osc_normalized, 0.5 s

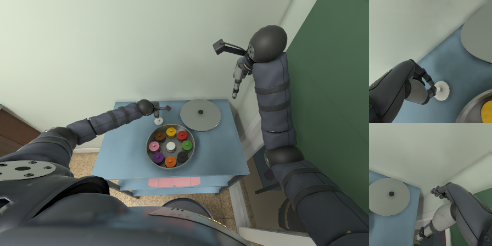R 574 -53 372, 0 0 -100, 100 0 0, 96, tips 15 -12 123, 21 106 124, 4 106 125, -13 107 122, -28 104 102. L 569 315 58, 0 0 -100, -97 -26 0, 0, tips 16 -40 121, 17 -54 122, 6 -44 72, -10 -40 64, -21 -39 58. Base. Camera 120 20 719, 55 15 -82, 27 -96 0

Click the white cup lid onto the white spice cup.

[0.000, 0.000, 0.000, 0.000, 0.000, 0.000, -1.00, 0.000, 0.000, 0.000, 0.000, 0.000, 0.000, 0.000, 0.000, 0.000, 0.000, 0.000, 0.000, 0.000, 0.000, 0.000, 0.000, 0.000, 0.000, 0.000, 0.000, 0.000, 0.80, -0.002, 0.024, 0.005, -0.005, -0.016, 0.004, 0.000, 0.001, -0.004, -0.003, 0.000, 0.002, -0.001, 0.001, -0.001, 0.000, 0.000, 0.000]
